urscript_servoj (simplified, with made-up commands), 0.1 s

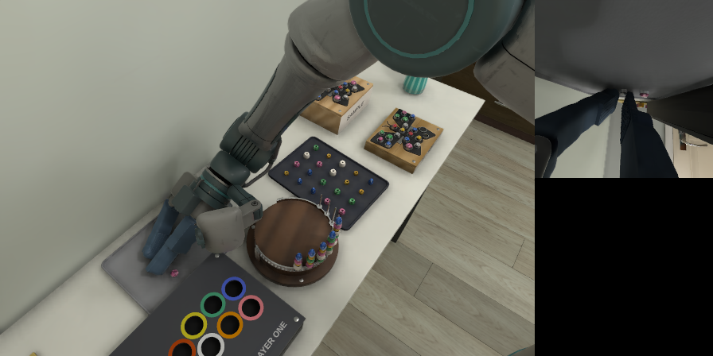R joints 21 67 84 76 63 -137, 677 -22 22, 33 80 -51, -87 47 16, 10. Torso joints 103. Base. Camera 410 145 565, 25 -58 -78, -92 -39 0
servoj([0.3704, 1.1692, 1.4742, 1.3206, 1.0977, -2.3894])
rq_move(227)
set_torso([0.103])
set_base([0.000, 0.000, 0.0000])

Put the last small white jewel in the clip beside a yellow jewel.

servoj([0.3701, 1.1733, 1.4686, 1.3203, 1.0981, -2.3870])
set_base([0.000, 0.000, -0.0001])
